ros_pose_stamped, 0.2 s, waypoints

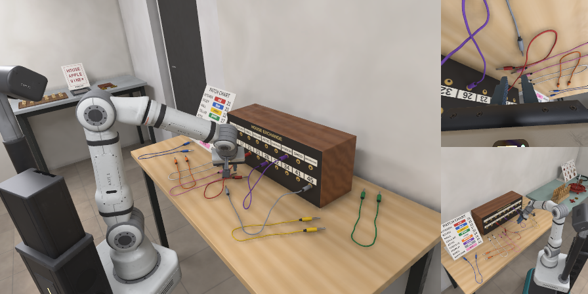R 416 -207 129, 51 27 -82, -46 89 1, 24. Base. Camera -424 -698 682, 77 48 -43, 48 -87 -11
pose: {position: {x: 0.4160, y: -0.2066, z: 0.1286}, orientation: {x: -0.226, y: 0.926, z: 0.075, w: 0.292}}
gripper: {position: 0.0237}
base: {forward: 0.0000, left: 0.0000, turn_left: 0.000}

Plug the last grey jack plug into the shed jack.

pose: {position: {x: 0.4156, y: -0.1889, z: 0.0924}, orientation: {x: -0.279, y: 0.912, z: 0.092, w: 0.288}}
